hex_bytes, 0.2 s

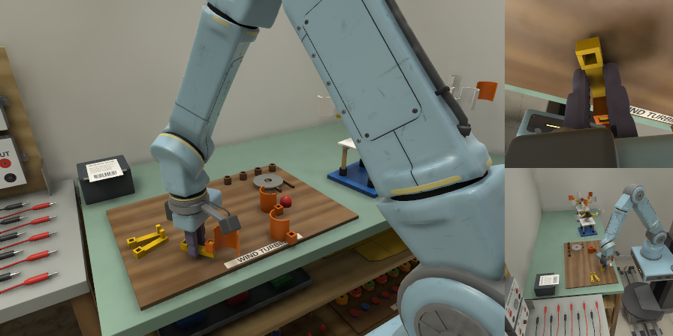R -117 383 489, 0 100 -1, 41 1 91, 13. Base. Camera 417, -1 42 91, 100 3 0

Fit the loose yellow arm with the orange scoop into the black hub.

76891C6D5800804987E68800800800
